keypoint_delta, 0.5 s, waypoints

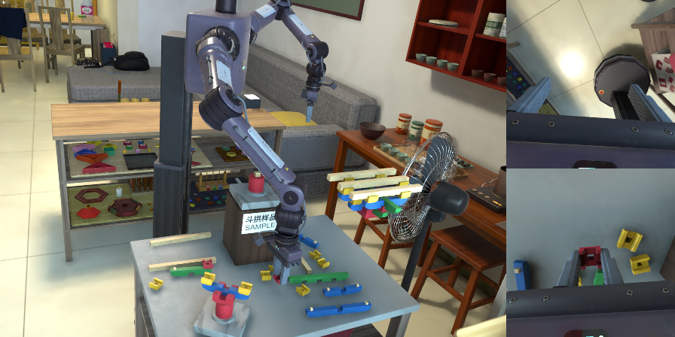R 160 804 1044, 0 100 0, -49 1 87, 27. L 305 564 1886, 0 100 0, -14 0 -99, 110. Base. Camera 854, 4 41 91, 99 -10 0

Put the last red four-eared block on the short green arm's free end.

R343465496502499531534499486 L499500500 B500500500
